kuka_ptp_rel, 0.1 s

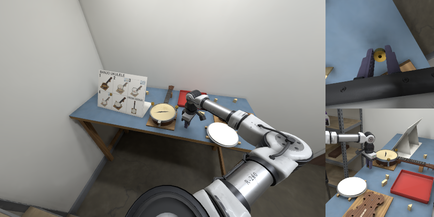R joints 63 95 -96 102 -86 83 -19, 734 -110 43, -1 0 -100, -84 54 1, 22. Torso joints 659. Base. Camera 254 8 599, 75 7 -66, 9 -100 0

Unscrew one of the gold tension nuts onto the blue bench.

PTP_REL {A1 0.16, A2 -0.87, A3 -0.21, A4 0.26, A5 -1.22, A6 -0.33, A7 4.95}
GRIP(0.2)
SET_torso({t1 -0.9})
